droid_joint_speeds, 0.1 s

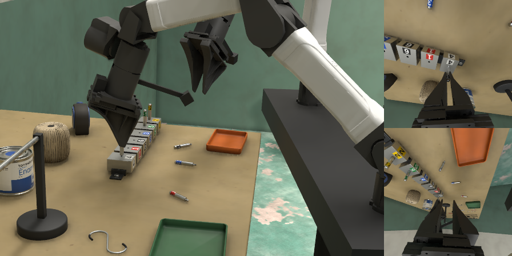R joints 30 -4 122 26 75 -20, 356 -96 142, 37 51 -78, -82 58 0, 24. L joints 29 51 56 55 99 40, 513 47 65, 33 -1 -94, -19 98 -8, 8. Camera 418 1121 461, -4 -95 -32, -100 2 4

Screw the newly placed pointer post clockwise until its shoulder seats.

[0.00, 0.00, 0.00, 0.00, 0.00, 0.00, 0.68, 0.00, -0.01, 0.03, -0.19, -0.37, -1.78, 1.00]
